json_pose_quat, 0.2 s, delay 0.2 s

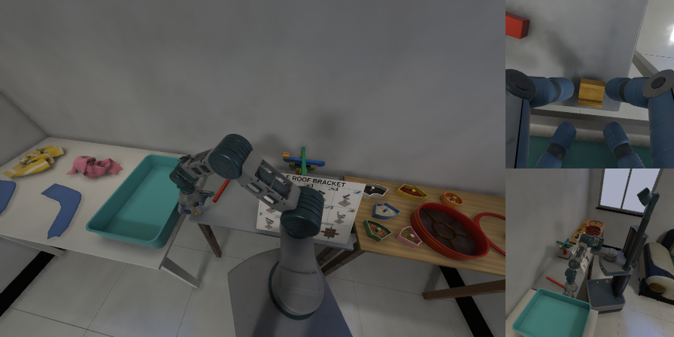R 496 311 797, 3 6 -100, -45 89 4, 50, tips 0 -35 158, 34 0 158, 0 34 157, -34 0 157. Base. Head -15 48. Camera 17 143 1552, 65 -17 -74, -26 -97 0
{"arm": {"position": [0.496, 0.311, 0.797], "rotation": [0.020, -0.233, 0.972, 0.026], "gripper": 0.050, "thumb": [0.000, -0.035, 0.158], "index": [0.034, 0.000, 0.158], "middle": [0.000, 0.034, 0.157], "ring": [-0.034, 0.000, 0.157]}, "base": [0.000, 0.000, 0.000], "head": [-0.263, 0.837]}

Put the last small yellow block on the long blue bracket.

{"arm": {"position": [0.494, 0.311, 0.791], "rotation": [0.022, -0.235, 0.971, 0.029], "thumb": [0.000, -0.034, 0.158]}}
